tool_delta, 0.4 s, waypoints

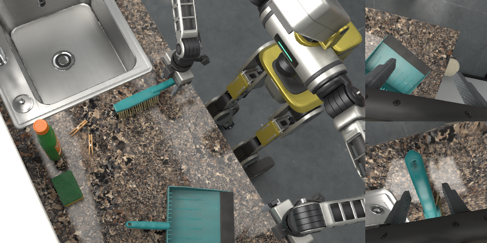R 108 1293 632, -18 98 -10, 49 0 -87, 60. L 388 1124 136, 0 100 0, 49 0 -87, 110. Camera 2260, 11 93 36, 99 -12 0

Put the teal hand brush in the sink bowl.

R500500500500500500456 L500500500
